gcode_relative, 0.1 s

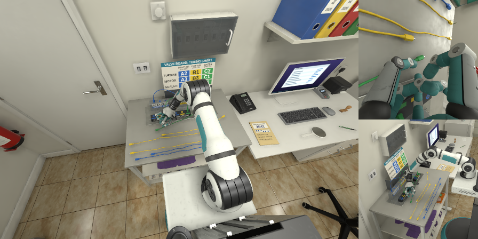R 604 192 891, -33 62 -71, 74 64 22, 27, tips 0 -17 146, 26 -8 108, 16 21 108, -12 16 147, 20 7 93. Base. Camera 16 172 1732, 58 -12 -81, -20 -98 0

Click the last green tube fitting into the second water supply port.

G91 G1 X-4.6 Y7.0 Z-5.8 A0.0 B0.1 C-2.4 S26.9
